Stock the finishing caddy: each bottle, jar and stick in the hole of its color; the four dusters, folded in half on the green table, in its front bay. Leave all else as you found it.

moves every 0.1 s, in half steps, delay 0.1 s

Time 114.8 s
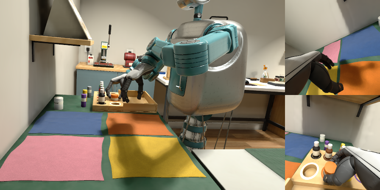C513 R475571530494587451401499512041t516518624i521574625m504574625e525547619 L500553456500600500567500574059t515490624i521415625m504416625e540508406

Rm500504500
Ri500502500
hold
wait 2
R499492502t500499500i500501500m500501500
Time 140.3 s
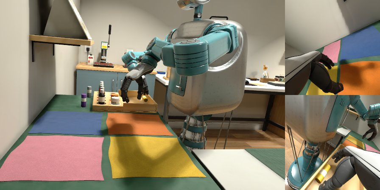C513 R514568566529595510533500406082t515495624i520600626m504584623e524519644 L500553456500600500567500574059t515490624i521415625m504416625e540508406

Rm503479462
Ri499502499
hold
Rm500499497
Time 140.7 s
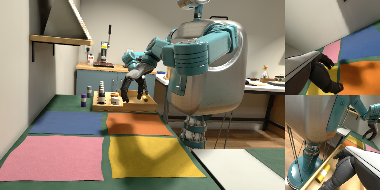C513 R514568566529595510533500406070t515488623i515602625m506544577e524519644 L500553456500600500567500574059t515490624i521415625m504416625e540508406

hold
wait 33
R503502500500504500500t500501500i500502499
R506506499500508500500t501503501i499500500
R507510500500510500500t500503501
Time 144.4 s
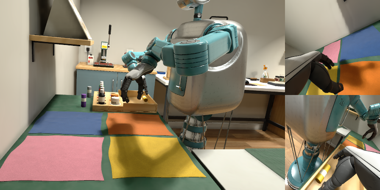C513 R514568566530595510532500405069t515488623i515602625m506543575e524519644 L500553456500600500567500574059t515490624i521415625m504416625e540508406

R507512500500514500500t500504501i500501500
R507514500500516500500i500499500
R507516500500514500500
R504520501
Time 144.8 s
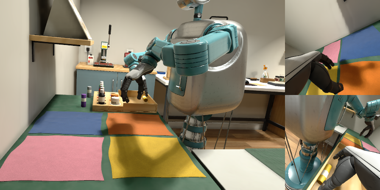C513 R515571566530595507523500403064t515493624i515601625m506543575e527517647 L500553456500600500567500574059t515490624i521415625m504416625e540508406

R503526500500504500500
R501528498
R502528501
R502522501
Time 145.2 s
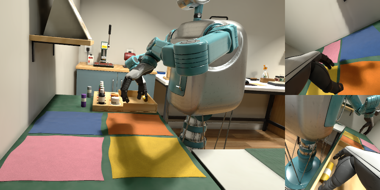C513 R516576566531595506518500402063t515493624i515600625m506543575e528518647 L500553456500600500567500574059t515490624i521415625m504416625e540508406

R500518500
hold
R500504500
hold
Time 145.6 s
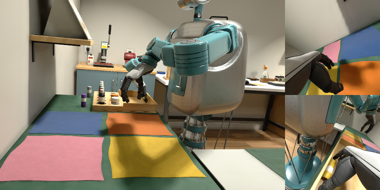C513 R516580566531595506519500402063t515493624i515600625m506543575e529520646 L500553456500600500567500574059t515490624i521415625m504416625e540508406

hold
Rt500503500i500496500
Rt500505500i500494500
Rt500505500i500494500
Rt500505500i500495500
Rt500505500i500494500
Rt500506500i500494500
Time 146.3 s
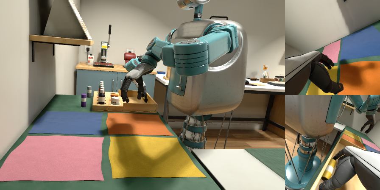C513 R516580566531595506519500402054t515499624i515592625m506543575e529519646 L500553456500600500567500574059t515490624i521415625m504416625e540508406

Rt499506500i500494500
Rt499506500i500494500
Rt499506500i500494500
Rt500506500i500494500
